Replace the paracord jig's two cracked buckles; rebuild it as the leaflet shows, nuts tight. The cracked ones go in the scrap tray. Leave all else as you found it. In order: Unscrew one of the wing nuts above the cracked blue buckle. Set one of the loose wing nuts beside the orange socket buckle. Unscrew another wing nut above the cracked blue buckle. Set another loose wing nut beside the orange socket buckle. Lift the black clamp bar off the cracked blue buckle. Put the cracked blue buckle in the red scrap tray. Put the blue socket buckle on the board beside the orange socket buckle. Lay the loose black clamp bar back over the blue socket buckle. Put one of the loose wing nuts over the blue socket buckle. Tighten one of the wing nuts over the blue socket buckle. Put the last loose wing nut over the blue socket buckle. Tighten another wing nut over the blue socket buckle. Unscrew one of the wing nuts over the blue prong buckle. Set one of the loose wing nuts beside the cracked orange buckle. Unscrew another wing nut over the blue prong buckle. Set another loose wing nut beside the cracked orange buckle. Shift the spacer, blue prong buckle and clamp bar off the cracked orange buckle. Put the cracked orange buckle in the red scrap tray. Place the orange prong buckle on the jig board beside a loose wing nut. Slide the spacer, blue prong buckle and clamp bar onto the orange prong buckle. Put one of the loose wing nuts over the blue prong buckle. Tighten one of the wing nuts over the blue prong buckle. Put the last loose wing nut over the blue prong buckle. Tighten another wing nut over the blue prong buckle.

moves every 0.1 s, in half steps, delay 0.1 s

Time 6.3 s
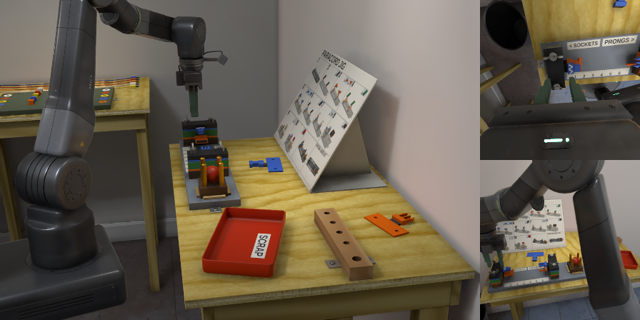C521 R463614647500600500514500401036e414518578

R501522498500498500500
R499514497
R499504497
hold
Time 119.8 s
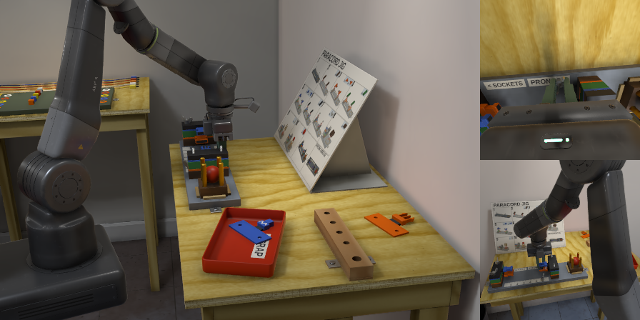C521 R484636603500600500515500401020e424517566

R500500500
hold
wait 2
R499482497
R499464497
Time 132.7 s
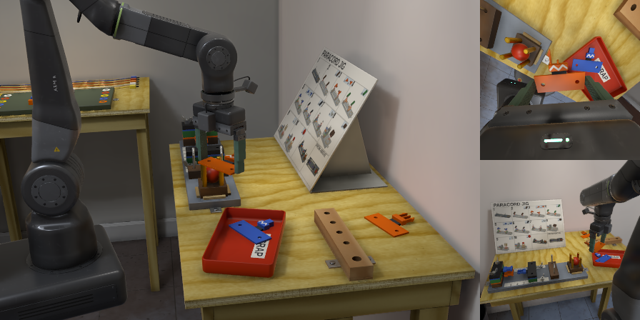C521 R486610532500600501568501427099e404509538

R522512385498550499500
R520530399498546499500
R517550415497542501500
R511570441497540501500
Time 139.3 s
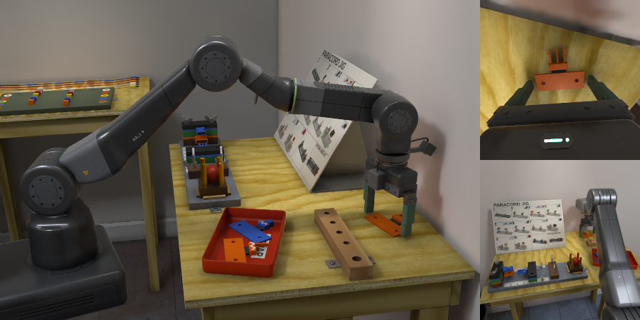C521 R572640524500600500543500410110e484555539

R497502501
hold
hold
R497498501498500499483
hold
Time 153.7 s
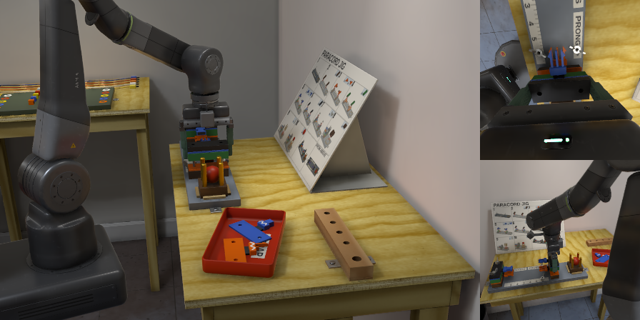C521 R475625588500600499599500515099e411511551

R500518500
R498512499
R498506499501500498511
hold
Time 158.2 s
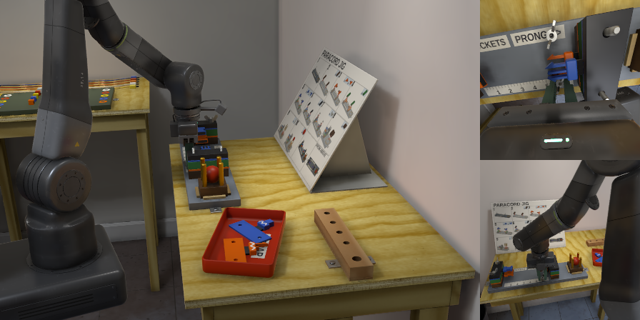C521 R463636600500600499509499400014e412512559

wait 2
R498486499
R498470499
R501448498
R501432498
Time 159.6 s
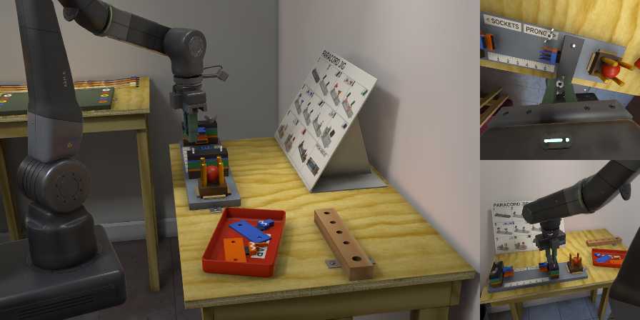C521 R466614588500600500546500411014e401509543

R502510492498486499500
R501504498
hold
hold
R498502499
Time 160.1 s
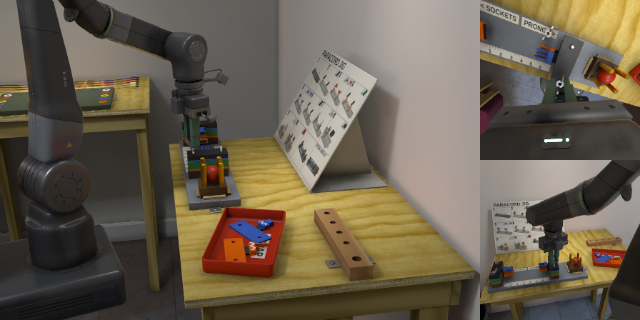C521 R467616587500600500554500416014e401509543

R498506499
R500510500
R500510500
R500510500
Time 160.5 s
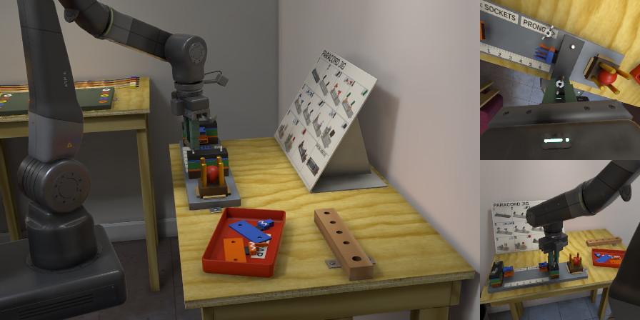C521 R466617587500600500554500416014e401509543

R500510500
hold
R498502499
hold
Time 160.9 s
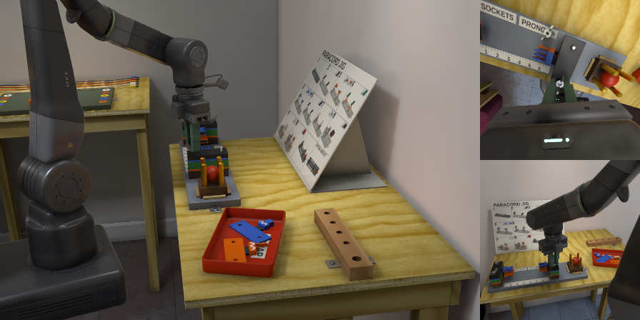C521 R467619587500600500554500416014e402509544

hold
R498500499500546500500
R498502499500586500522
R498502499502562501500
R498502499502522501500
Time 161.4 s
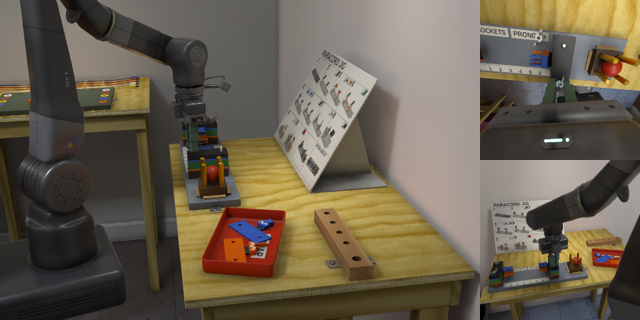C521 R467619587500600500524499403014e402509544

R498500499500504500500
hold
R500500500
R499498502
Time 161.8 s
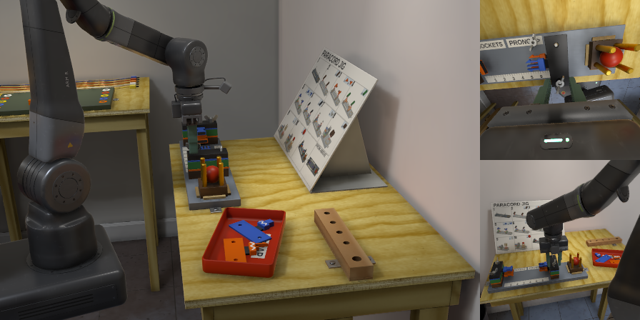C521 R466619587500600500514500401036e402509544

R497490507
R492484512
R479488508
R468494507
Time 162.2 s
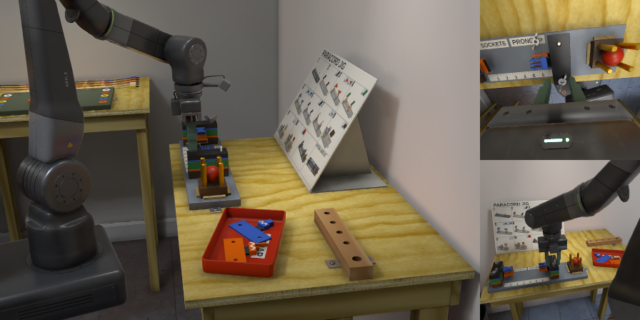C521 R466617588500600500515500401036e402509544

R475496526
R493498545
R519502540
R543500522
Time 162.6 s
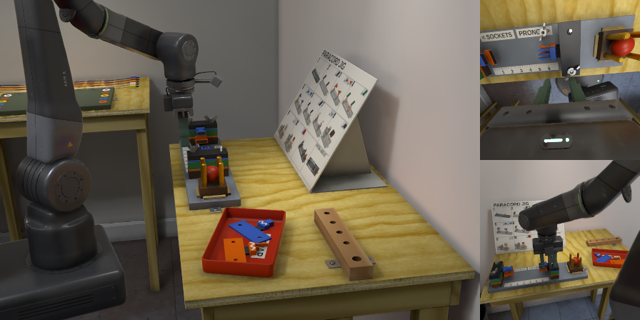C521 R461617593500600499514499401037e401509544

R549500494
R541500473
R511500461
R481500460
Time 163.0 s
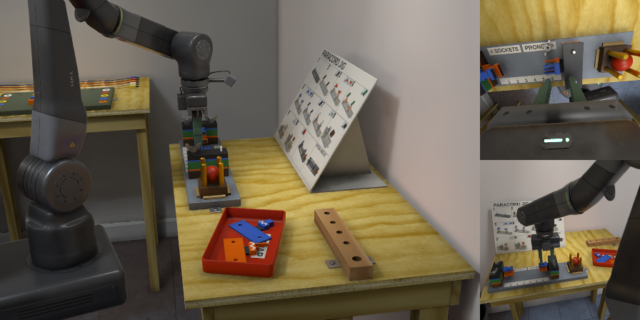C521 R470617594500600500514500401035e406510548

R456500471
R447500491
R461500524
R485500546
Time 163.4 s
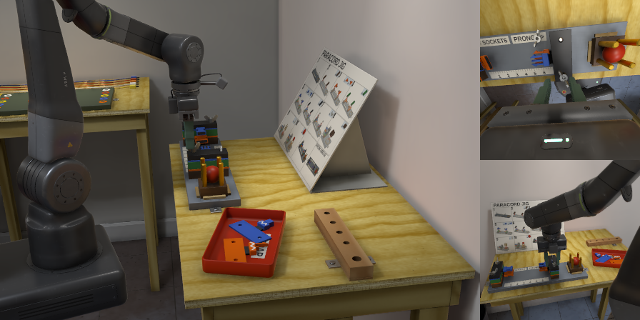C521 R463617589500600500515500401036e400509542

R516502542
R542500524
R550500496
R544500476
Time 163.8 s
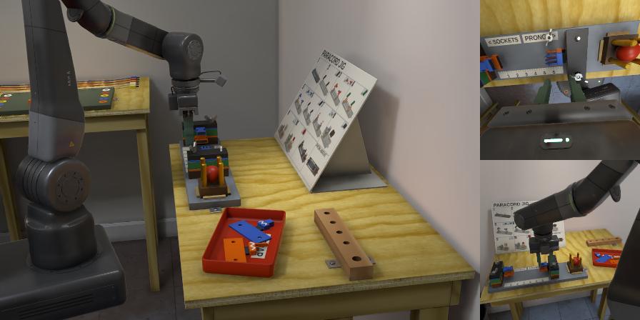C521 R466617596500600500514500401036e405510548

R513500462
R482500459
R457500469
R446500488
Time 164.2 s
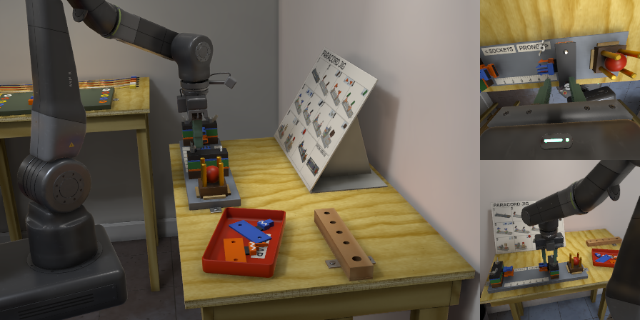C521 R469617590500600500515500401036e404509546

R458500520
R484500545
R516500542
R539500525
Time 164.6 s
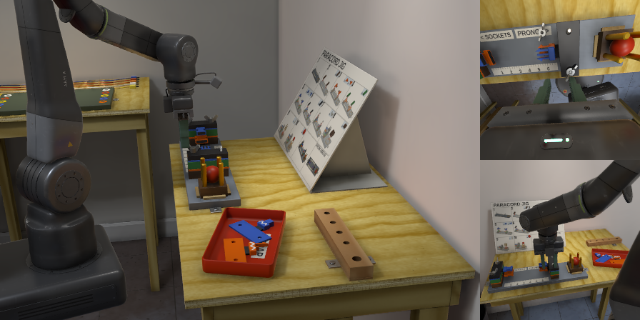C521 R461617593501600500515499401037e401509544

R549500498
R545500479
R515500463
R484500458
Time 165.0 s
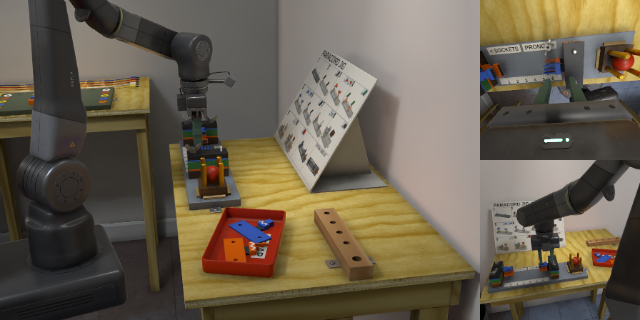C521 R470617594500600500514500401035e406510549

R460500468
R447500487
R456500519
R480500544
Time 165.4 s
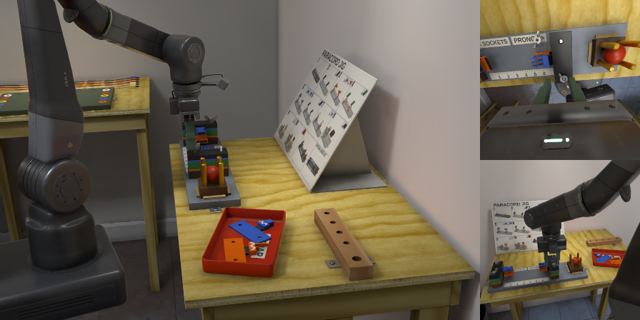C521 R463617588500600500515500401036e400509542

R512500541
R539500525
R550500501
R546500481
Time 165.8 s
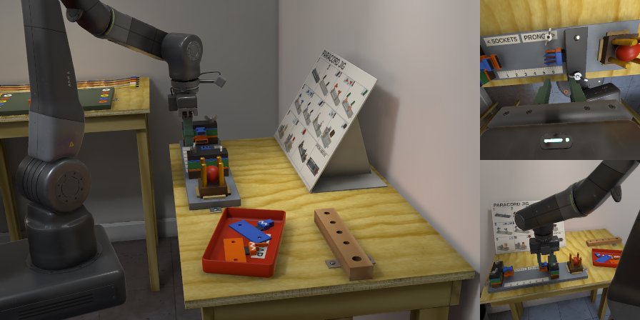C521 R465617596500600499514499401036e404509547

R517500464
R487500457
R462500467
R449500486
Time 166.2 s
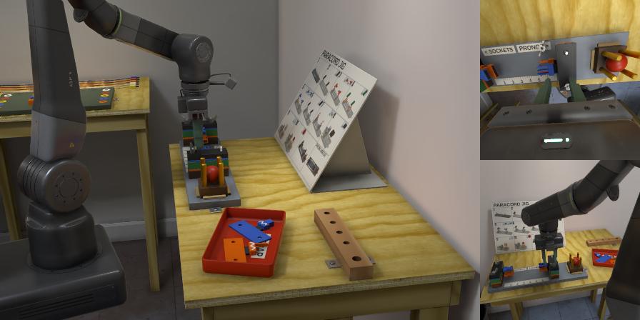C521 R469618590500600500515500401035e404509546

R455500512
R474500532
R495500535
R507500527
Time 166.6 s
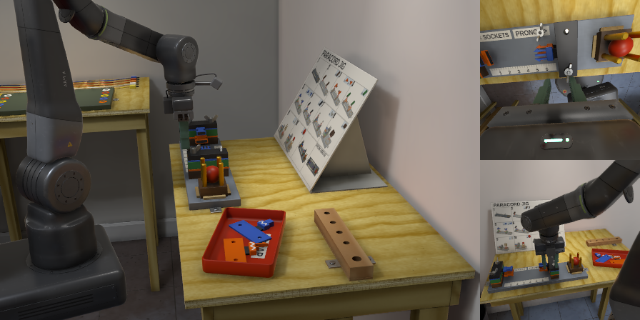C521 R461618591501600500515500401037e400509543

R509500515
hold
R500500500
hold
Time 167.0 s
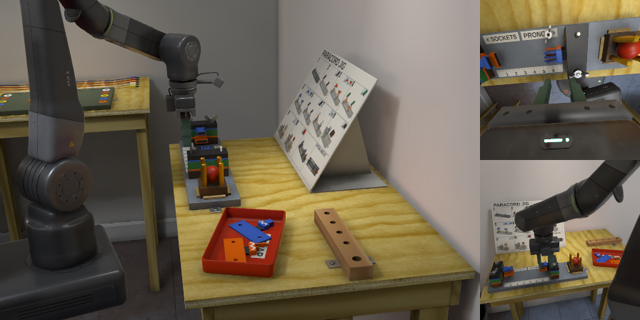C521 R462618595500600500514500401036e402509546

R500498500
R498490499
R499480497500494500500
R504480491500472500500
R509488484500450500500
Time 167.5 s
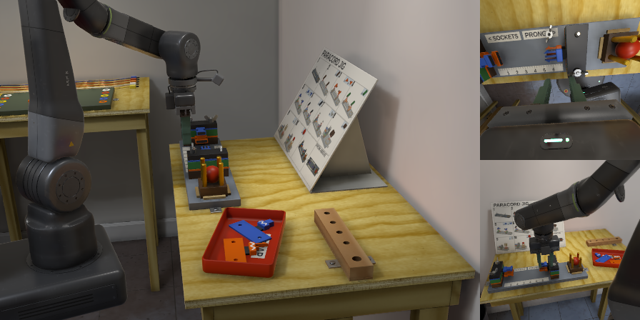C521 R462616595500600500516500401036e401509544

R511494481500432500500
R510496478500420500500
R510498478500416500500
R510502478500418500500
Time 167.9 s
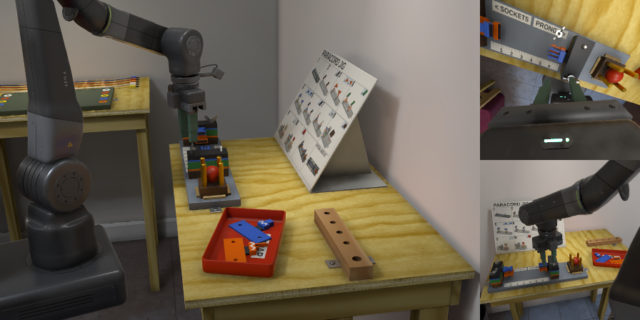C521 R464614591500600500561500421036e400509543

R510506478500426500500
R510510483500440500500
R505520489498464499500
R502528496
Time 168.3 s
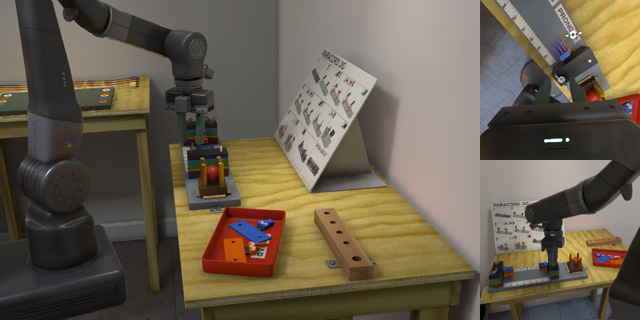C521 R466615587500600500594500465036e401509543

R500524500
R500514500500500500464
R498506499
hold
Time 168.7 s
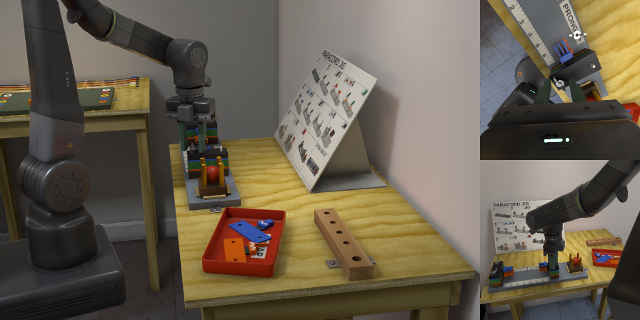C521 R467620587500600499595500470036e403509545

hold
hold
hold
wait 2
R498500499500538500500
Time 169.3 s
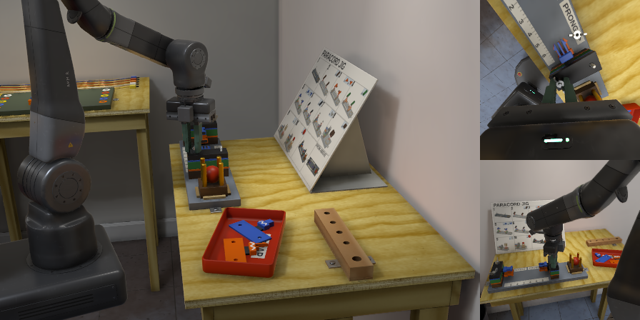C521 R467620587500600499595500470014e403509545

R498500499500576500500
R498500499500588500500
R498500499500590500500
R498500499500590500500
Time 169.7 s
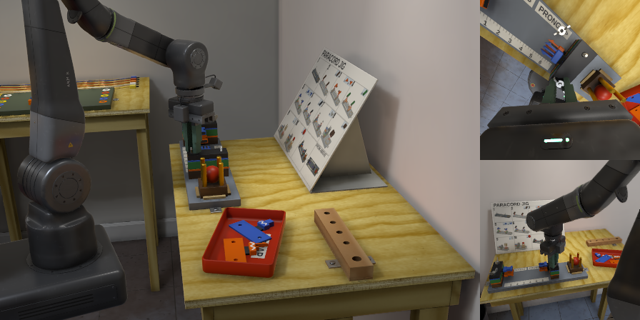C521 R467620587500600499573500432014e403509545

R498500499500590500500
R498500499500590500500
R498500499500592500500
R498500499500592500500
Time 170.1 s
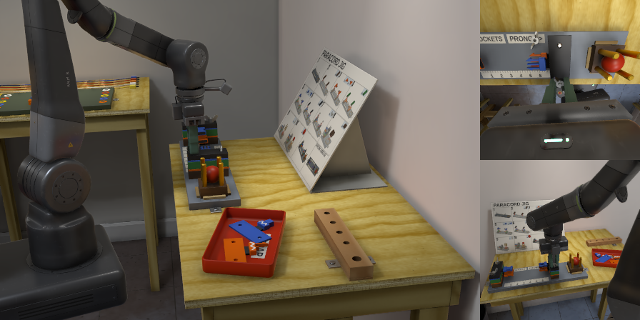C521 R467620587500600500506500400014e403509545

R498500499500586500500
R498500499500556500500
hold
hold
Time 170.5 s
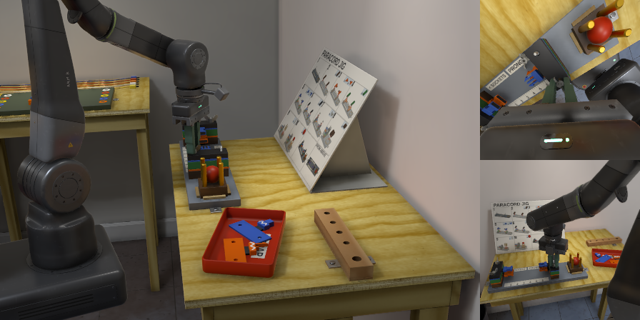C521 R467620587500600500461499408015e403509545

hold
R498500499500506500511
hold
hold
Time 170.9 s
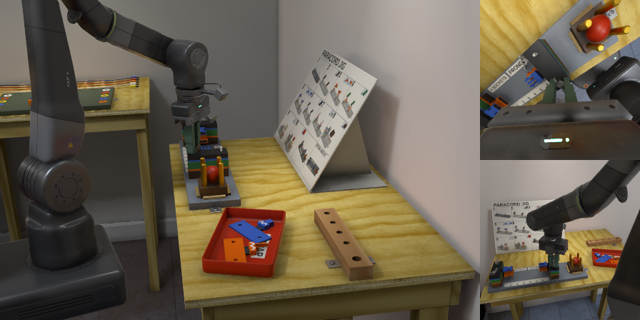C521 R467620587500600500460500409015e403509545

hold
hold
hold
R500490500
